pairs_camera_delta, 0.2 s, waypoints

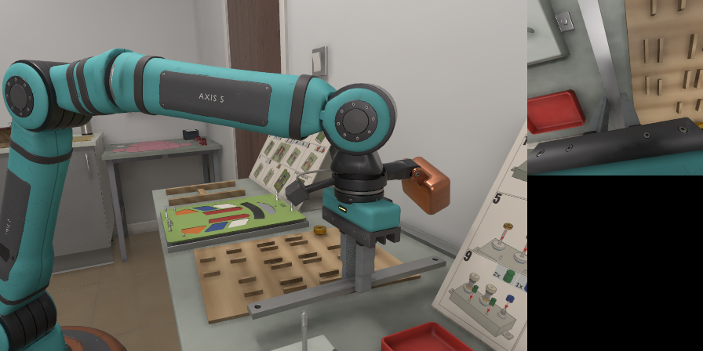R 131 144 485, 4 97 24, -35 -21 91, 22. Camera 310, -4 -97 -24

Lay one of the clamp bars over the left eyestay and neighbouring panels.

position x=-16 y=-61 z=+11 grip=-8
